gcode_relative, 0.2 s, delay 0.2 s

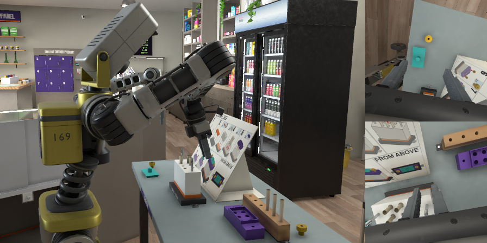R 401 -50 174, 28 -5 -96, -16 -99 1, 22. L 350 378 222, 0 0 -100, 99 -16 0, 72. Base. Camera -147 -1109 479, 39 91 -16, 92 -40 1

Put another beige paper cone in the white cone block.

T1 G91 G1 X16.3 Y-43.8 Z-2.7
